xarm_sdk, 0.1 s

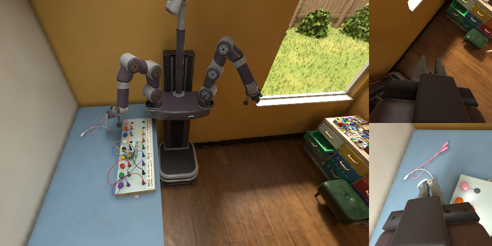R 99 -484 168, -49 -53 -69, -55 80 -23, 12. L 112 530 281, -30 55 -78, 87 50 1, 25. Base. Camera 1066 -114 1043, -70 11 -70, 10 99 5
right.set_servo_cartesian([98.5, -483.6, 167.6, -161.8, -43.1, -158.1])
right.set_gripper_position(104)
left.set_servo_cartesian([111.5, 529.6, 281.2, 179.0, -38.5, 120.6])
left.set_gripper_position(225)
base.move(0.0, 0.0, 0.0)

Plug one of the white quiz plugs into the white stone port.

right.set_servo_cartesian([131.3, -445.2, 169.3, -158.4, -38.3, -159.9])
right.set_gripper_position(0)
left.set_servo_cartesian([111.7, 529.8, 281.3, 178.9, -38.5, 120.6])
